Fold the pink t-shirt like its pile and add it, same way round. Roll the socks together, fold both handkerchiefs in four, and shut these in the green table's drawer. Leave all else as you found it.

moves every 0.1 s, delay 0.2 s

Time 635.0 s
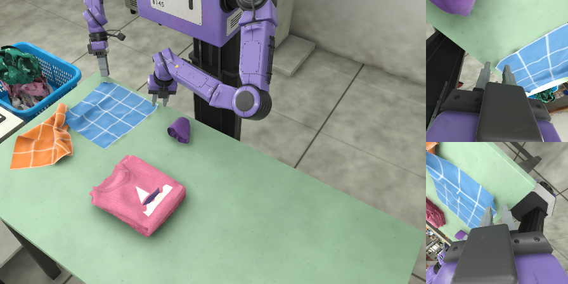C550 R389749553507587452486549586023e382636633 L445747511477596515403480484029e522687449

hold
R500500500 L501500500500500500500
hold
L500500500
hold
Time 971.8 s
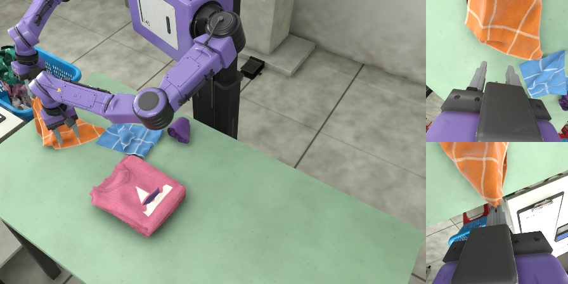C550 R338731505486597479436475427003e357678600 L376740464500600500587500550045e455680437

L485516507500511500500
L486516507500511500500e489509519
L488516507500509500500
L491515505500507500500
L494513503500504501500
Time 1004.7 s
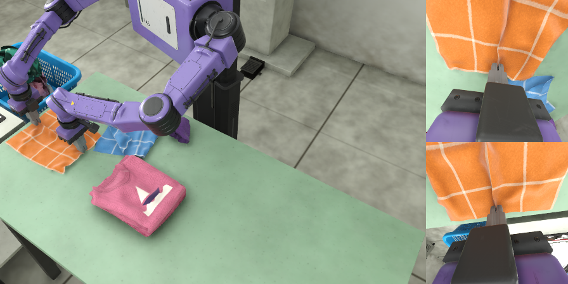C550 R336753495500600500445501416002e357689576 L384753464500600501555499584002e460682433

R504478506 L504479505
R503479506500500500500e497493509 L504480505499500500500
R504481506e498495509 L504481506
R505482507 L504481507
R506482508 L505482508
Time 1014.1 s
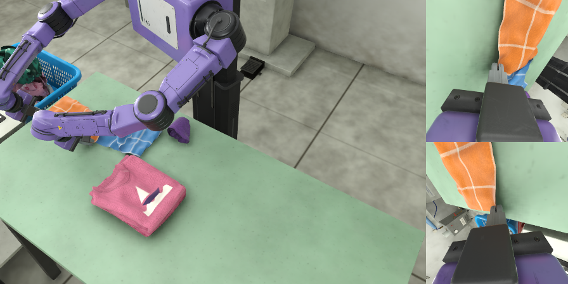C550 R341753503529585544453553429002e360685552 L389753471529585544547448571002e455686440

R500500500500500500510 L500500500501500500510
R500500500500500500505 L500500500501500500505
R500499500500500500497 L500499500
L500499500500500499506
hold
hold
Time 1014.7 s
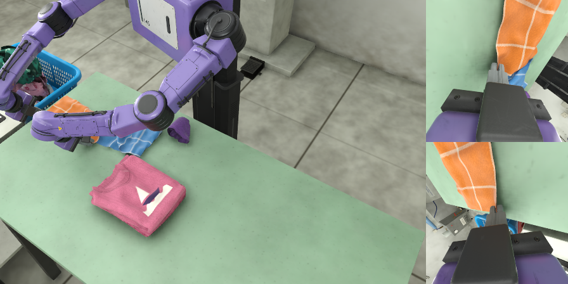C550 R341753503529585544454553429009e360685552 L389753471529585545547447571005e455686440

R500499500500500500505 L500499500500500500504
hold
hold
R500500499 L500500499
R498500497 L499500497
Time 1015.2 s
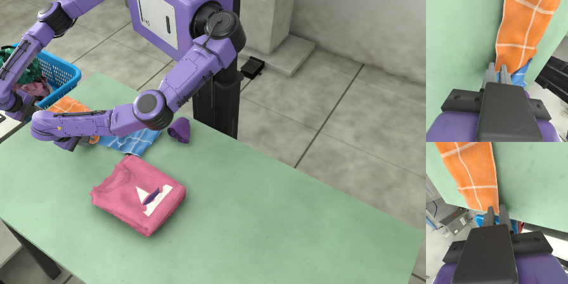C550 R341752503529585544454553429014e360685552 L389752471529585545546447571013e455685441

R496500494 L497500494
R495500491 L495500492
R493500489 L493500490
R493500488 L492500489
R493500489 L492500489
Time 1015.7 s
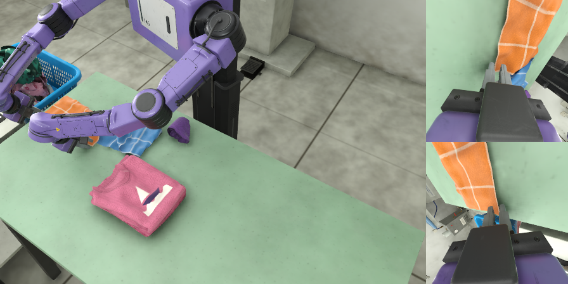C550 R339752500529585544454553429014e362684547 L388752469529585545546447571013e453685442

R494500490 L493499490
R494499492 L495499491
R496499493499500501503 L496499493499500501503
R497496495498500501500 L498497495498500501500
R498493497497499502500 L498493497496500502500
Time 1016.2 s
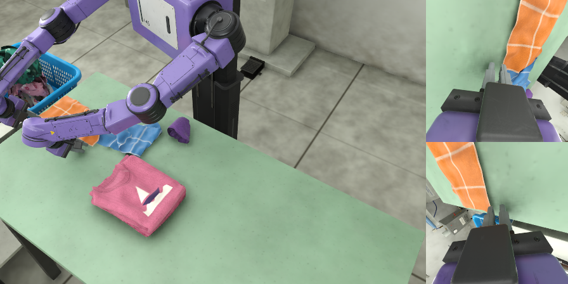C550 R336752496529585544453553429017e367682537 L385752464529585545546447571017e450683445

R499487499494500504500e483503529 L499487499494500504500e510498484
R500483500492500505506 L499483499492500505506
R500481501491500506500 L500481501491500506500
R501481502490500506504 L501481502490500507504
R503481506489500507500 L502481507489500507500
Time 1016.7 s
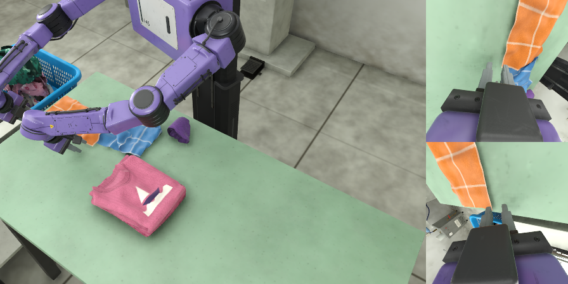C550 R335747495523590536451543424023e360682549 L384747463524590536549457576022e453681439

R506481509488500508505 L503480511488500508505
R509480514487500508500e488499553 L504480517487500508500
R511480517486500508504e492501554 L505480520486500509504
R512481519486500508500 L506481522486500509500
R512483519486500508505 L506482523487500509505e500488496
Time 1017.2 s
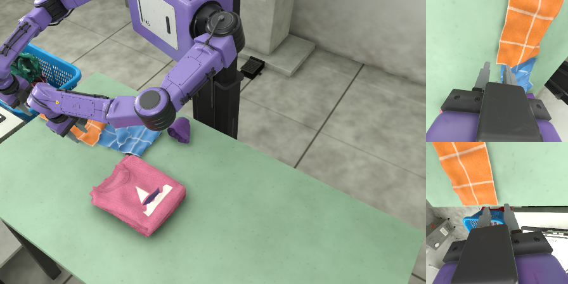C550 R338738499511598518447521418036e354681570 L385738468511598518553479582035e458675432

R511485517488500507500 L505485521489500507500e498490499
R510488514490500506500 L504488518490500506500
R507493509494500503500 L502493512
R503497504
hold
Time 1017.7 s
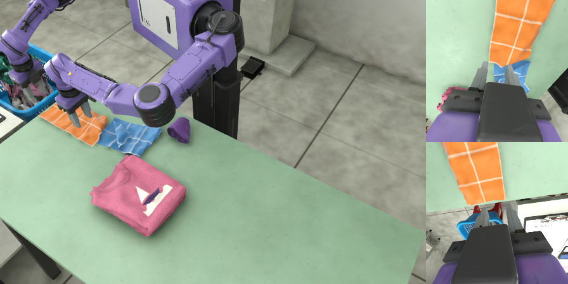C550 R343732506500600500446500416041e354679589 L387732477500600500554500584040e457670431

L500500499
hold
hold
hold
L501500500
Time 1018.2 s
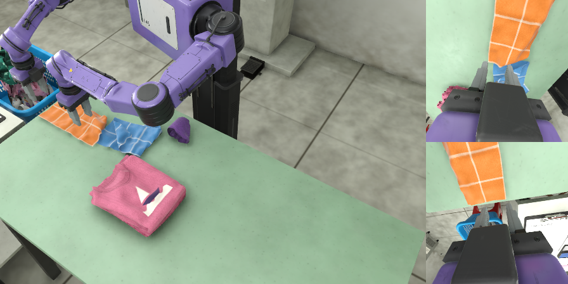C550 R343731507500600500446500416041e354679590 L387732478500600500554500584040e457670431

L501499500
hold
hold
hold
R502500502499505501503 L506500499500499500500
R504500503499509501506 L512500497500497500500
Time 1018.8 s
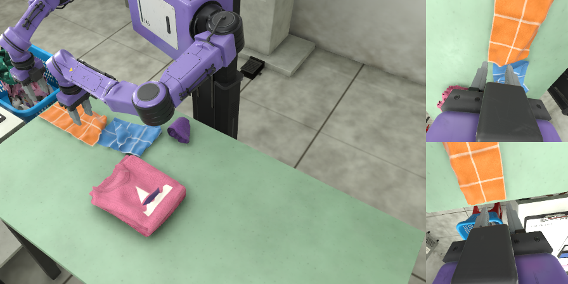C550 R343731507500600500446500416041e354679590 L388731478500600500554500584040e457669431

R507500504498514501500 L519499494500494500500
R509499504497516501504 L524499493500493500500e518498486
R511499504497519502500 L527499491500492500500e522497484
R512500505496520501503 L530499491500491500500e524498484
R513500505496522501500 L531498490500490500500e526496484
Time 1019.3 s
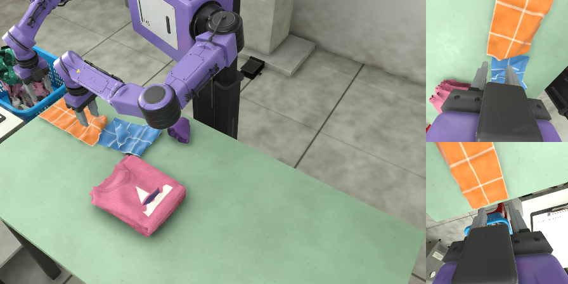C550 R346731508498600497430496429051e355678593 L396731475500600500547500588040e464668426

R514500505495522501504e504500512 L532499490500490499500e526496485
R514500504495522501500 L532499490500490499500e527495486
R514500504495521501503 L531499490500490499500e527496487
R514500503495520500500 L529498491500491500500
R514500502495519500504 L527499491500492500500
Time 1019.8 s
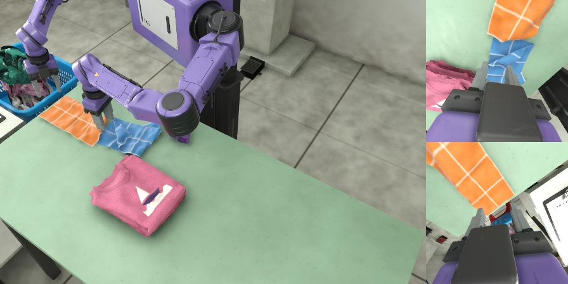C550 R352731510494599491410490457061e356677599 L410730471500600500533500594040e476667419

R514501502495518499500 L523499493500493499500
R514501501494517499504 L518500495500494499500
R515502500493517499500 L511499497
R516503499492518499503
R518505499491519499500
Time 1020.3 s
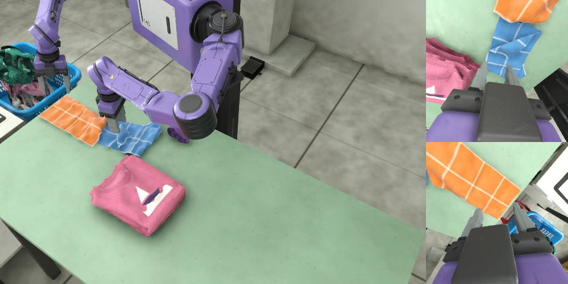C550 R358732511491598484402488486069e357676603 L419730467500600500523500597040e485665415

R518505499491519499504
R519506498491519499500e505505508
R519506497490519499504e506508506
R519507497490519499500
R519506497490518499503
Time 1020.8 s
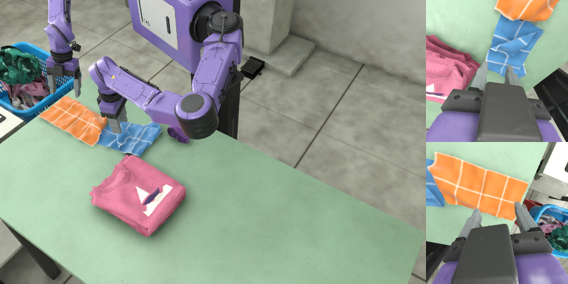C550 R367734510485595474402490517080e359678607 L420730467500600500523500597040e485664415

R518506497490517499500
R517506497491516499504
R515506497492514499500
R515506497492513499504
R512505497493511500500
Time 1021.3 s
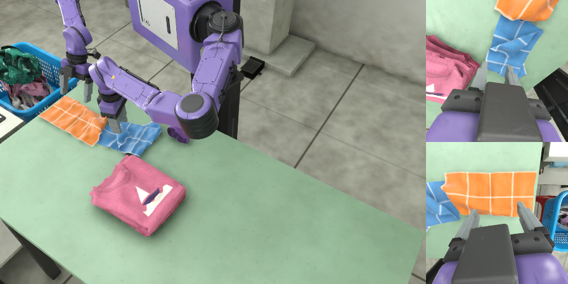C550 R374737509479591465410496544087e361681607 L420730467500600500523500597040e485665415

R511505498494509500500
R506503498496505500500
hold
hold
hold
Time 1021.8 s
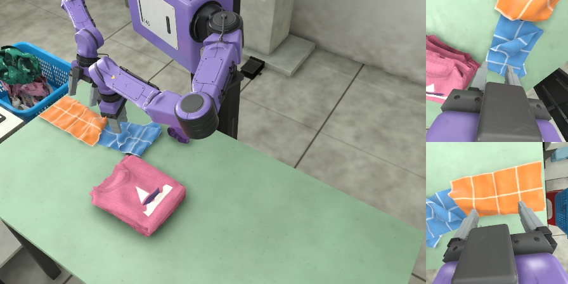C550 R378739507474588461416500554091e362684607 L420730467500600500523500597040e485664415

hold
hold
L500501499
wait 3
R499502498504501497500
R497504496509501494500
R495507493513500492500e495511476
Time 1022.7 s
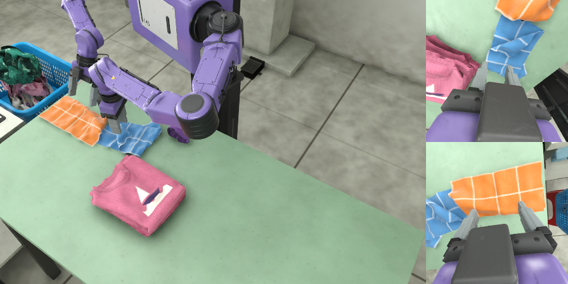C550 R378739507475588461416500554091e362684607 L420730467500600500523500597040e485665415

R494509491516500490500
R493510491517500489500
R493510490517500489500
R494511491516500490500
R494511492514500491500
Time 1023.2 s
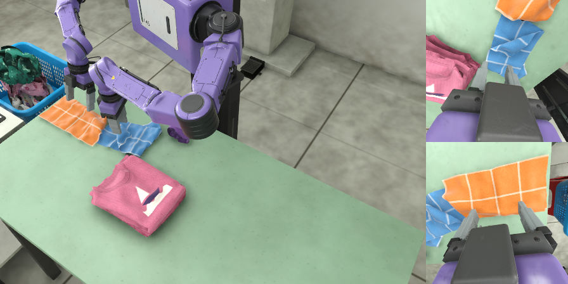C550 R376743504488597481416500555091e359688594 L420730467500600500523500597040e485665415

R495511493511500493500e500507476
R496510494508500495500
R498511496
R498511497
R499512498500500500500
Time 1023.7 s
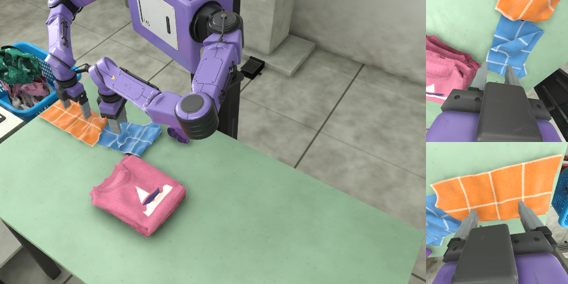C550 R373748501500600500416500555091e358691583 L420730467500600500523500597040e485665415

R499512498
R499511499
R499511499
R500509499
R500508499
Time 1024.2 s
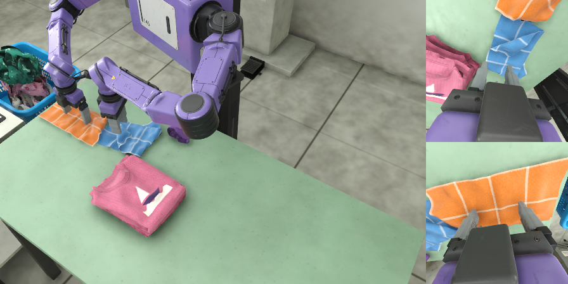C550 R373753500500600500416500555091e359692582 L420730467500600500523500597040e485665415

hold
hold
hold
hold
R500502500500500500492
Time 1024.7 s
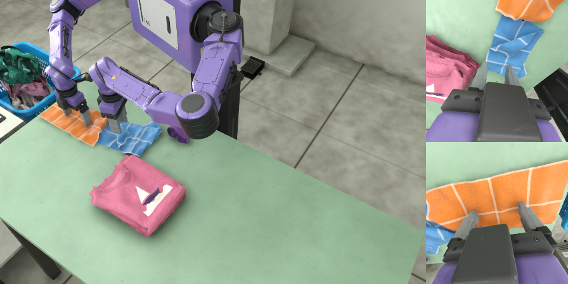C550 R373755500500600500416500555091e360693582 L420730467500600500523500597040e485665415

hold
hold
hold
R499502500500500500494
hold
hold
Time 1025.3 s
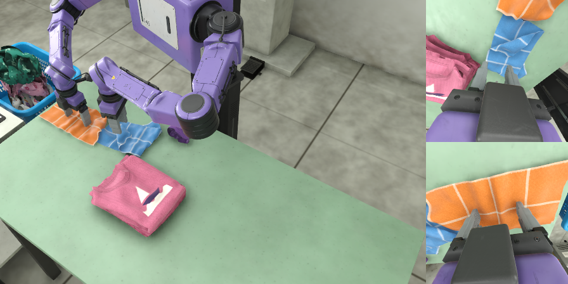C550 R373755499500600500416500555077e360693582 L420730467500600500523500597040e485665415

hold
R500502500500500500493
hold
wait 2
R500502500500500500494
hold
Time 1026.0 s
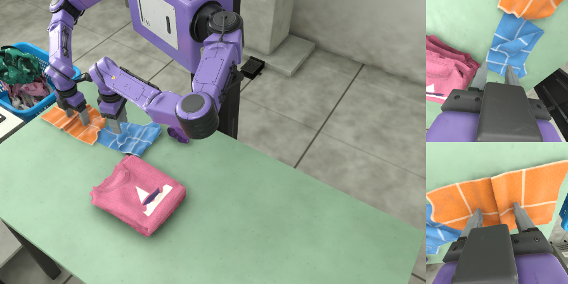C550 R373755499500600500416500554070e360693582 L420730467500600500523500597040e485665415

hold
hold
R500502501500500500493
hold
hold
hold
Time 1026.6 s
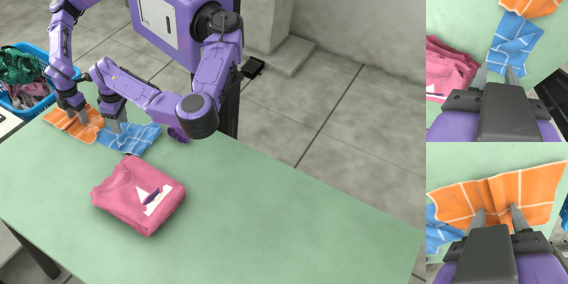C550 R373755499500600500416500554057e360693582 L420730467500600500523500597040e485665415

R500502501500500500494
Re503504500
hold
hold
hold
hold
